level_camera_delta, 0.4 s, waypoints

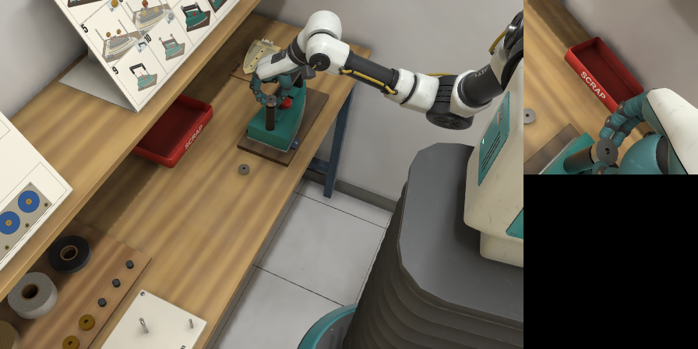R 31 861 896, 0 100 0, -99 0 16, 22, tips 15 28 123, 23 66 125, 7 66 124, -10 40 62, -21 39 55. Base. Camera 1035, 1 79 61, 100 -1 0

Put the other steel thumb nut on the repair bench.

R500500499500445500484t501515496i499491498m499492498r500500497l500500497 B500500500
